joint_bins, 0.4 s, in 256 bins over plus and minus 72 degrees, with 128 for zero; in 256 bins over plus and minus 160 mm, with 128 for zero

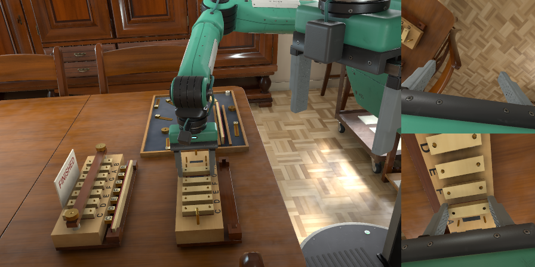R joints 96 14 -107 87 -83 74 -11, 603 5 73, 0 1 -100, 99 -14 0, 67. L joints 125 67 -93 104 112 -114 61, 484 400 388, 0 0 -100, -33 94 0, 110. Torso joints 541. Base. Camera 685 733 576, -12 -87 -48, -98 17 -6

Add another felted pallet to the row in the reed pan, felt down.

127 128 127 128 127 127 128 133 128 128 128 128 128 128 128 255 128 128 128 128
